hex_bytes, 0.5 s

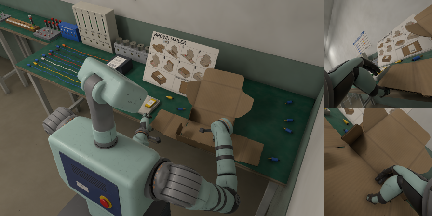R 207 1021 848, -11 99 7, 36 -2 93, 40, tips 13 13 105, 18 66 105, 4 65 105. L -108 1006 933, 29 71 64, 20 61 -76, 44, tips 12 -11 105, 17 -67 105, 4 -67 105. Base. Camera 1037, -4 70 72, 100 5 0

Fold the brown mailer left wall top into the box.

8008008008008008005838008008008008008008008008008C97327195BDA3A7BC76E800800800800800800800800800800800800
